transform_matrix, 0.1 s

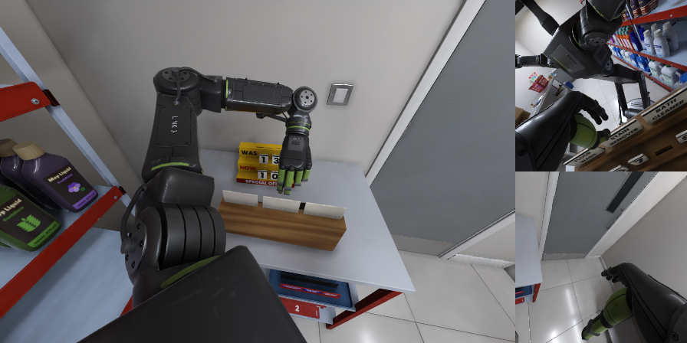R 406 -229 500, 0 0 -100, 100 0 0, 96, tips 15 -12 123, 21 106 124, 4 106 125, -13 107 122, -28 104 102. L 307 304 242, -11 -11 -99, 69 70 -16, 14, tips 15 -32 125, 24 -61 126, 6 -62 126, -10 -40 66, -22 -39 59. Base. Head 57 41. Camera 68 71 580, 41 63 -66, 84 -55 0
right matrix: 0.001 1.000 -0.002 0.406 1.000 -0.001 0.000 -0.229 0.000 -0.002 -1.000 0.500; gripper: 0.096; thumb: 0.015 -0.012 0.123; index: 0.021 0.106 0.124; middle: 0.004 0.106 0.125; ring: -0.013 0.107 0.122; little: -0.028 0.104 0.102
left matrix: -0.712 0.692 -0.113 0.307 0.702 0.703 -0.114 0.304 0.001 -0.161 -0.987 0.242; gripper: 0.014; thumb: 0.015 -0.032 0.125; index: 0.024 -0.061 0.126; middle: 0.006 -0.062 0.126; ring: -0.010 -0.040 0.066; little: -0.022 -0.039 0.059
base: 0.000 0.000 0.000
head: 0.991 0.719

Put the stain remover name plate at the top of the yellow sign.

right matrix: 0.001 1.000 -0.001 0.406 1.000 -0.001 0.001 -0.229 0.001 -0.001 -1.000 0.500
left matrix: -0.712 0.693 -0.114 0.306 0.702 0.703 -0.114 0.303 0.001 -0.161 -0.987 0.237; gripper: 0.015; ring: -0.010 -0.040 0.065; little: -0.021 -0.040 0.060
head: 0.989 0.719
